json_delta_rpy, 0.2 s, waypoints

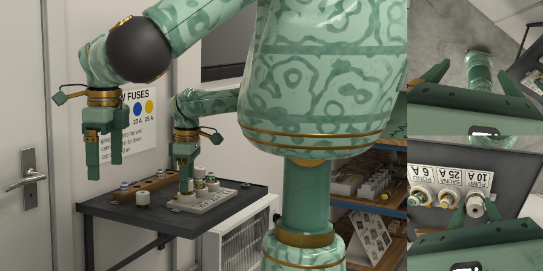R 307 -217 959, 1 -1 -100, 2 100 -1, 43. L 386 143 1096, 0 0 -100, 0 -100 0, 110. Base. Camera -5 1125 1369, 19 -96 -20, -98 -20 1

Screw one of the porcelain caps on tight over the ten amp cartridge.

{"right": {"position": {"x": -0.1, "y": -0.2, "z": -0.1}, "rotation": {"roll": 0.5, "pitch": 0.5, "yaw": 30.5}}, "left": {"position": {"x": 0.6, "y": -0.1, "z": -0.1}}, "base": {"forward": -0.1, "left": 0.3, "turn_left": 0.0}}
